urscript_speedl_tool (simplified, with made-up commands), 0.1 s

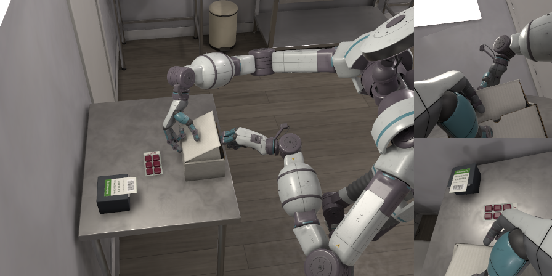R -73 1174 1147, 54 60 -60, -79 61 -10, 43, tips 23 15 153, 21 101 154, 9 55 93. L 78 1183 1154, -66 67 34, 73 67 11, 15, tips 22 -33 153, 23 -84 155, 9 -54 93. Base. Camera 1296, 0 71 71, 100 0 0

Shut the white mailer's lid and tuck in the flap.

right: speedl(in_tool([-0.008, 0.000, 0.008, -0.35, 0.03, -0.34]), a=5)
right: rq_move(164)
right: set_thumb([0.000, 0.000, 0.000])
right: set_index([0.000, 0.000, 0.000])
right: set_middle([0.000, 0.000, 0.000])
left: speedl(in_tool([0.005, 0.031, -0.006, 0.00, 0.00, 0.00]), a=5)
left: rq_move(219)
left: set_thumb([0.000, 0.000, 0.000])
left: set_index([0.000, 0.000, 0.000])
left: set_middle([0.000, 0.000, 0.000])
set_base([0.000, 0.000, 0.00])
